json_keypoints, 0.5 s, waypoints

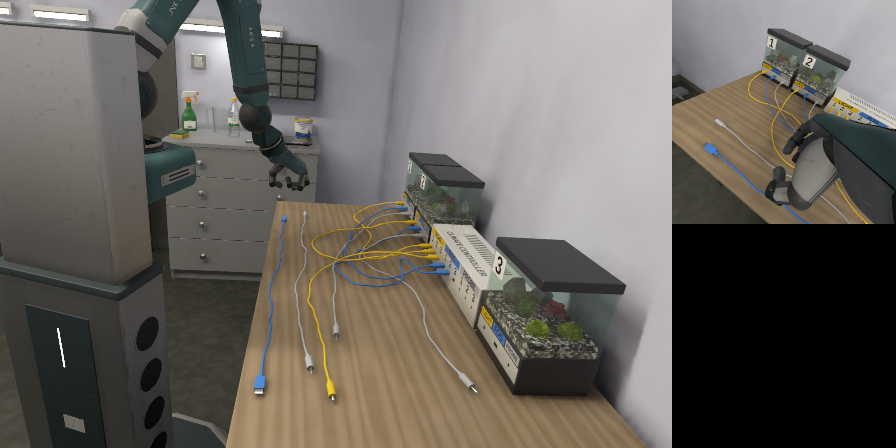R 401 -200 146, 25 27 -93, 43 -89 -15, 12, tips 17 28 106, 18 66 108, 6 44 75. Base. Camera -670 -603 491, 91 22 -35, 26 -96 8
{"arm": {"points": [371.4, -232.1, 257.8, 394.6, -185.2, 148.7, 408.3, -213.9, 144.0], "thumb": [17.5, 27.7, 106.4], "index": [17.7, 66.2, 107.7], "middle": [5.9, 43.7, 74.7]}, "base": [0.0, 0.0, 0.000]}

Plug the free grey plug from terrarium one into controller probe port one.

{"arm": {"points": [370.8, -232.9, 257.6, 394.0, -185.5, 148.7, 408.0, -214.6, 143.8], "thumb": [17.1, 27.4, 106.0], "index": [16.8, 65.6, 107.1], "middle": [5.9, 43.9, 75.0]}, "base": [-0.1, 0.0, -0.301]}
